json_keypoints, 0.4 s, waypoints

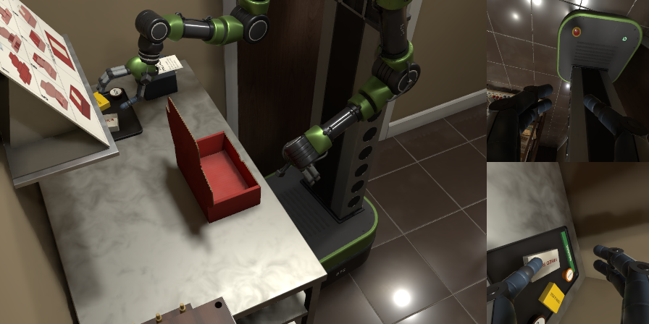R 631 -198 998, 84 -5 -54, 51 -23 83, 71, tips 0 -45 145, 12 44 146, -12 44 146. L 173 152 720, -41 2 -91, 2 -100 -3, 43, tips 0 31 146, 12 -29 146, -12 -30 147. Base. Camera 951 1010 2013, -36 -57 -74, -84 54 0
{"right": {"points": [529.8, -192.2, 1062.4, 607.2, -187.3, 960.1, 654.2, -208.5, 1035.5], "thumb": [0.0, -44.9, 145.3], "index": [11.5, 43.5, 146.3], "middle": [-11.5, 43.7, 146.5]}, "left": {"points": [221.7, 150.1, 829.2, 173.8, 120.7, 718.6, 172.3, 183.7, 720.5], "thumb": [0.0, 30.8, 145.6], "index": [11.5, -29.1, 146.2], "middle": [-11.5, -29.6, 146.5]}, "base": [0.0, 0.0, 0.000]}

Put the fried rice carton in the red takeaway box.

{"right": {"points": [545.5, -219.2, 1047.3, 617.9, -228.3, 941.5, 668.0, -200.3, 1013.3], "thumb": [0.0, -45.1, 145.3], "index": [11.5, 43.2, 146.3], "middle": [-11.5, 43.2, 146.5]}, "left": {"points": [221.3, 150.2, 829.3, 173.6, 120.6, 718.6, 172.0, 184.0, 720.5], "thumb": [0.0, 30.3, 145.1], "index": [11.5, -29.7, 145.7], "middle": [-11.5, -30.0, 146.0]}, "base": [0.1, -0.1, 0.000]}
